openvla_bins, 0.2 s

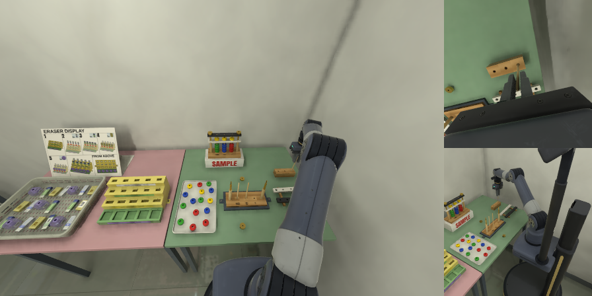R 430 70 857, -1 76 65, 100 -2 3, 12. Base. Camera 739, 0 -76 -65

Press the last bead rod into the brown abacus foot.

128 128 128 128 128 128 0 128 128 128
